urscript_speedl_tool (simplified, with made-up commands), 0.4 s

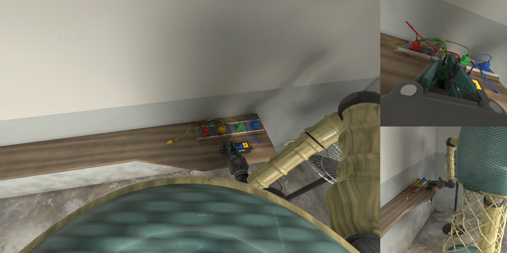R 210 786 435, -15 11 98, 99 0 15, 12. Head 1 55. Camera 847, 0 81 58, 100 0 0

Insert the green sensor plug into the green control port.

speedl(in_tool([-0.021, 0.000, 0.003, 0.00, -0.02, 0.01]), a=5)
rq_move(255)
set_head([0.00, 0.00])
